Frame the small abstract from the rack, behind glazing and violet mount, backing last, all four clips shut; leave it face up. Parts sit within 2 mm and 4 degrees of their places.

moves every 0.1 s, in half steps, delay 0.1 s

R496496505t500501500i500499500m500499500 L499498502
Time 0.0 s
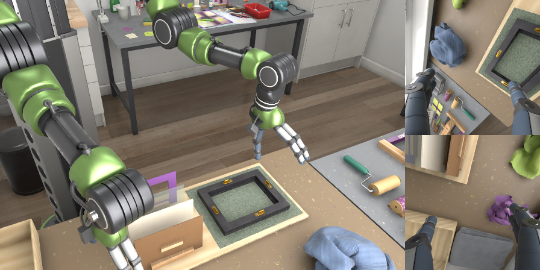C537 R461647343500600500574500433126t500425646i512574647m488574647e417561389 L555643419535588468435548559126t500575645i512426647m488426647e483581485

R504500506501494494500t500509500i500491500m500491500 L500496509496492500500
R520504509497484486500t500512500i500488500m500488500 L506494522491482500500
R539510515497470472500t500511499i500489499m500489499 L509490543483464504500
R558514523496454463500t500510499i500490499m500490499 L513484565475450507500
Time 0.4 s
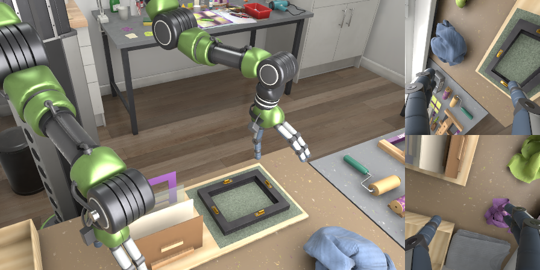C537 R463648343503600500576498435115t500433646i512565647m488565647e417562390 L556643420536587468433549556126t500575645i512426647m488426647e482582486

R570510535498438455500t500511500i500489500m500489500 L513478586467434510500
R578502545495426452500t500512500i500488500m500488500 L510470602463426514500
R576490557495418452500t500512500i500488500m500488500 L502464615462420518500
R568478565493412456500t500512500i500488500m500488500 L496456620460420522500
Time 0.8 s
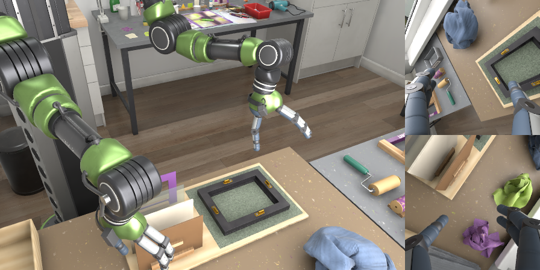C537 R475650348526596504590477463087t500447646i512552647m488552647e415571397 L558640432544584467417551520126t500575645i512426647m488426647e478590498

R558466573493408462500t500512500i500488500m500488500 L487450621460420526500
R546454579492406468500t500512500i500488500m500488500 L482446621461422529500
R536446588492406474500t500512500i500488500m500488500 L478442621462426532500
R525438592490404478500t500512500i500488500m500488500 L476440620463428534500
